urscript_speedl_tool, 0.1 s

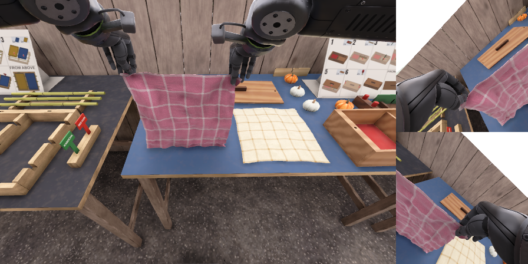R 86 198 375, -5 100 8, -2 -8 100, 0, tips 11 35 106, 15 45 106, 3 44 107, -11 38 102, -23 39 92. L -162 178 371, 0 100 10, 1 10 -100, 0, tips 13 -41 101, 18 -46 105, 3 -43 104, -10 -41 102, -23 -43 92. Base. Head 0 46. Camera 483, 0 72 69, 100 0 0

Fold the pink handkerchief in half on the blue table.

speedl(in_tool([0.010, -0.009, -0.034, -0.03, -0.10, 0.03]), a=5) # right
rq_move(255) # right
set_thumb([0.000, 0.000, 0.000]) # right
set_index([0.000, 0.000, 0.000]) # right
set_middle([0.000, 0.000, 0.000]) # right
set_ring([0.000, 0.000, 0.000]) # right
set_little([0.000, 0.000, 0.000]) # right
speedl(in_tool([-0.008, 0.013, 0.009, -0.03, 0.01, -0.02]), a=5) # left
rq_move(255) # left
set_thumb([0.000, 0.000, 0.000]) # left
set_index([0.000, 0.000, 0.000]) # left
set_middle([0.000, 0.000, 0.000]) # left
set_ring([0.000, 0.000, 0.000]) # left
set_little([0.000, 0.000, 0.000]) # left
set_base([0.000, 0.000, 0.00])
set_head([0.00, 0.00])
